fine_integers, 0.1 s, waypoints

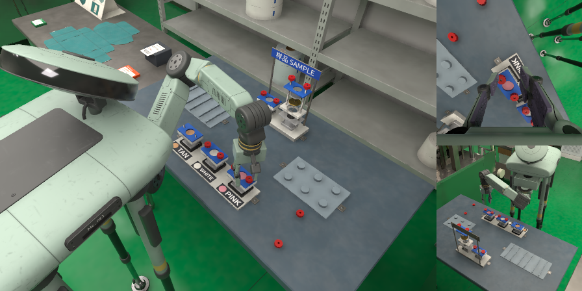R 403 -268 148, 0 1 -100, -71 71 0, 42. Base. Camera -110 -538 899, 55 40 -73, 59 -81 0
40301,-26806,14750,-12002,28954,88,4166,0,0,0

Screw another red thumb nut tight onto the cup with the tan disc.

36859,-35968,12068,-20355,23886,60,4169,-2,24,3
